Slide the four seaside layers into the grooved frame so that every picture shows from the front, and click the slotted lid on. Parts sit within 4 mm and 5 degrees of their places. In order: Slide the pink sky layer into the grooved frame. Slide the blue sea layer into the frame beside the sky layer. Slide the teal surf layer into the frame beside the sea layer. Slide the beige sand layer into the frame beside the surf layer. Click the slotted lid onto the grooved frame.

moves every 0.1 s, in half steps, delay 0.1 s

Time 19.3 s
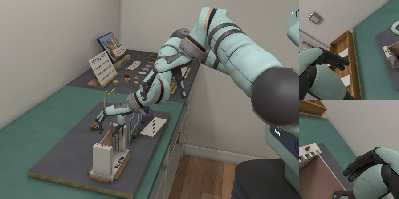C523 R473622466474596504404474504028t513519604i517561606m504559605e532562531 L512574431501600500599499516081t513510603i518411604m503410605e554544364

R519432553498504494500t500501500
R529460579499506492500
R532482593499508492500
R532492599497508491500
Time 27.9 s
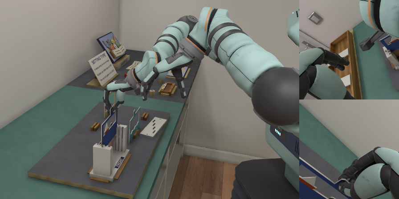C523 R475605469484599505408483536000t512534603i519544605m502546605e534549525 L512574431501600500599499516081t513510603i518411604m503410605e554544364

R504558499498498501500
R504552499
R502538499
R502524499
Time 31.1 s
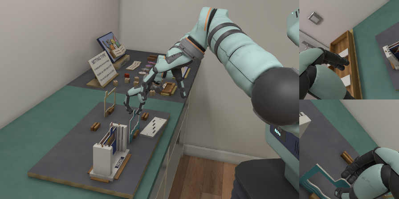C523 R491624510500600500403500524011t513529604i518552605m503552606e559560562 L512574432501600500599499516081t513510603i518411604m503410605e554544364

hold
Rt500503499m500498499
Rt500505499i500494499m500497499
Rt500507498i500492498m500496498
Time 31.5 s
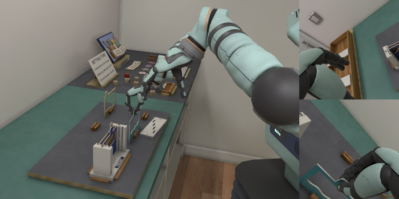C523 R492624510500600500403500524000t514534604i517546605m503546606e559560562 L512574432501600500599499516081t513510603i518411604m503410605e554544364

Rt500508498i500490497
Rt500510497i499490496m501496498
Rt500513495i499491495m501497498
Rt500515494i499494497
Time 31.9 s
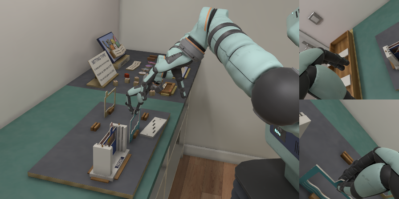C523 R491624510500600500403500524000t514534605i518544605m504545605e559560562 L512574432501600500599499516081t513510603i518411604m503410605e554544364

hold
R504492499
R504474499
R501452497t498502498i500497498m499499500
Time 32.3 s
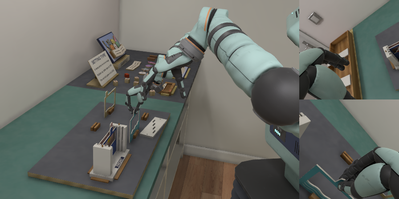C523 R492623510500600500403500524000t513535604i518545605m504546605e559560562 L512574432501600500599499516081t513510603i518411604m503410605e554544364

R501426496t498503498i499495497
R501408491i499494496m498498500
R497402480t499506497i499493497
R491404465t500509497i500492498m500496499
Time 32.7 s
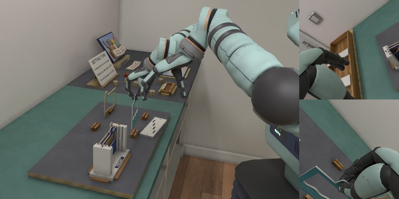C523 R491606509500600500403500524000t512534604i517544604m502546606e562556562 L512574432501600500599499516081t513510603i518411604m503410605e554544364

R486416443t501512496
R481432426e452462443
R477452413
R473470403t500503499i499500499m502500499
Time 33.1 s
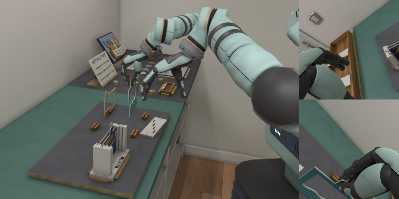C523 R487590496501600500403501524000t512534604i518544605m502546606e555549554 L512574432501600500599499516081t513510603i518411604m503410605e554544364

R472484401t500505499m503499498
R472494401t501507498i499499498m503499497
R476502405t502509498i499497498m502497497
R477508413t502510497i500495498m500496497
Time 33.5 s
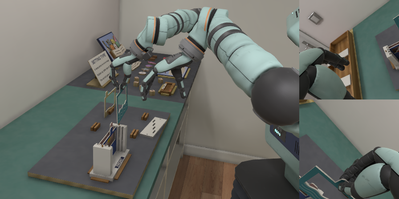C523 R480588474501600500403501524000t512535604i517546604m505547605e543544536 L512574431501600500599499516081t513510603i518411604m503410605e554544364

R482510434t502511496i500492497m498494498
R491510457
R497506480
hold
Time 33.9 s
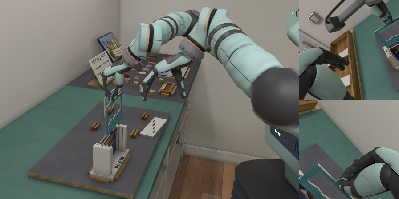C523 R476590461501600501403501524000t513536604i518546604m504546605e536544522 L512574431501600500599499516081t513510603i518411604m503410605e554544364

R502498499
hold
hold
R504502499498498501500
